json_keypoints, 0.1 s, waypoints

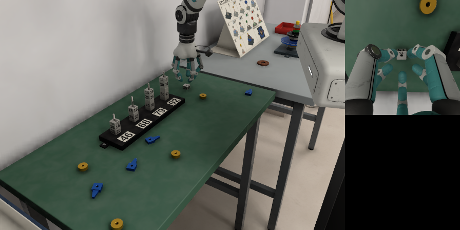R 511 -415 57, 0 1 -100, 95 31 0, 41, tips 0 -28 147, 27 -9 147, 17 24 147, -17 23 147, -27 -9 146. Base. Camera 295 741 599, 20 -83 -53, -97 -22 -2
{"arm": {"points": [511.2, -416.2, 176.8, 482.0, -424.8, 56.8, 540.2, -406.0, 56.9], "thumb": [0.0, -28.5, 146.6], "index": [27.0, -9.3, 147.2], "middle": [16.9, 23.5, 146.7], "ring": [-16.6, 22.8, 146.6], "little": [-27.0, -8.9, 146.3]}, "base": [0.0, 0.0, 0.000]}

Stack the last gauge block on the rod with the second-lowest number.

{"arm": {"points": [510.5, -416.8, 169.7, 481.5, -426.2, 49.7, 539.7, -407.4, 49.7], "thumb": [0.0, -29.8, 146.0], "index": [26.9, -9.4, 147.2], "middle": [17.3, 23.9, 146.8], "ring": [-16.5, 22.8, 146.6], "little": [-27.5, -9.1, 146.4]}, "base": [-0.7, 0.3, 0.000]}
